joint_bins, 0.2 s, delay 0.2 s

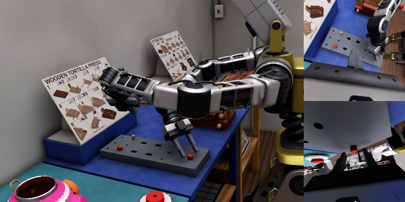R joints 83 -10 -105 60 138 -66 92, 333 192 64, -55 44 -71, -62 -79 0, 50. L joints 100 53 -93 72 132 -83 -71, 520 238 237, 0 -64 -77, -100 0 0, 0. Torso joints 417. Base. Camera 41 1215 643, 36 -87 -33, -93 -35 -9

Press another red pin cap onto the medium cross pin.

128 128 128 128 128 128 128 117 128 128 128 128 128 128 128 0 128 128 128 128
